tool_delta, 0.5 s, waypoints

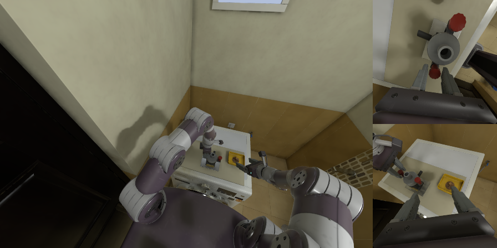R 348 700 329, -22 71 67, 95 0 31, 80. L 137 795 441, 1 100 -1, -10 -1 -99, 35. Base. Camera 919, 0 74 68, 100 0 0

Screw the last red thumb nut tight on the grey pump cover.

R500500500 L500500500500500500465
